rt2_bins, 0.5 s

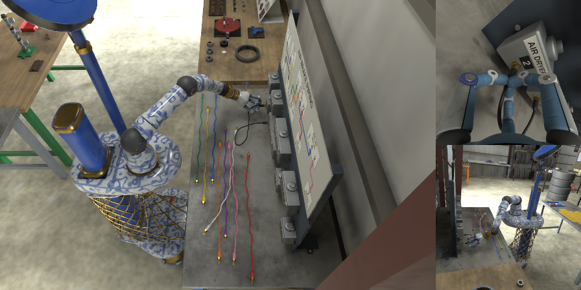R 644 437 73, 87 -5 -48, 20 -87 45, 1, tips 0 -9 133, 6 4 127, -9 6 132. Base. Camera 475 -745 1305, -4 59 -81, 100 3 -3

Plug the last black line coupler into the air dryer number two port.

0 138 128 130 128 128 128 229 128 128 128 128 128 128 128 128 128 128 128 128
